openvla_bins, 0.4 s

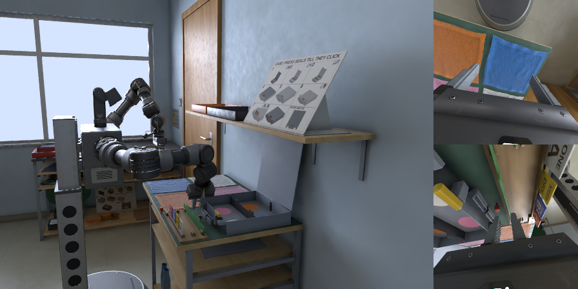R -85 268 1376, -19 77 61, -93 5 -36, 22. L -340 73 1860, -1 99 17, -40 -16 90, 110. Base. Camera 1381, 1 -99 -17

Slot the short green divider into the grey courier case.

123 167 133 128 128 128 51 128 128 128 128 128 128 255 128 128 128
